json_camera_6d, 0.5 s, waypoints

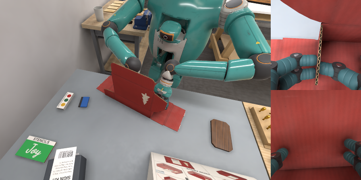R -21 51 715, -5 68 73, 86 40 -32, 92, tips 0 -55 146, 12 54 147, -12 54 147. L 106 101 661, -27 88 39, -86 -40 31, 0, tips 0 10 129, 12 -5 130, -12 -5 132. Base. Camera 607, 2 -63 -78
{"right": {"position": [-0.021, 0.051, 0.715], "rotation": [0.513, -0.607, 0.607, 0.857, 0.403, -0.321], "gripper": 0.092, "thumb": [0.000, -0.055, 0.146], "index": [0.012, 0.054, 0.147], "middle": [-0.012, 0.054, 0.147]}, "left": {"position": [0.106, 0.101, 0.661], "rotation": [-0.434, 0.255, -0.864, -0.860, -0.404, 0.313], "gripper": 0.000, "thumb": [0.000, 0.010, 0.129], "index": [0.012, -0.005, 0.130], "middle": [-0.012, -0.005, 0.132]}, "base": [0.000, 0.000, 0.000]}

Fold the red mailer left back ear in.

{"right": {"position": [-0.021, 0.061, 0.727], "rotation": [0.515, -0.605, 0.607, 0.855, 0.409, -0.318], "gripper": 0.091, "thumb": [0.000, -0.052, 0.147], "index": [0.012, 0.060, 0.147], "middle": [-0.012, 0.054, 0.147]}, "left": {"position": [0.106, 0.110, 0.671], "rotation": [-0.444, 0.299, -0.844, -0.862, -0.400, 0.312], "gripper": 0.000, "thumb": [0.000, 0.004, 0.126], "index": [0.012, 0.000, 0.129], "middle": [-0.012, 0.003, 0.125]}, "base": [0.000, 0.000, 0.000]}
